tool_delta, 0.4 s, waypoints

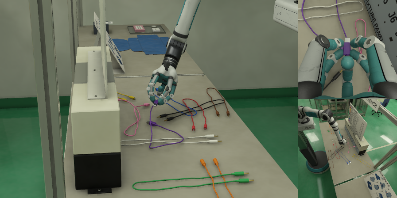R 33 618 1643, -32 72 -61, -55 38 74, 22, tips 0 -25 147, 23 -8 147, 8 9 144, 13 -17 93, -13 -6 146. Base. Camera 716, 0 35 94, 100 0 0

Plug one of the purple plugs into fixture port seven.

R527520512477524546485i500500500m490491492r500500500l511508493
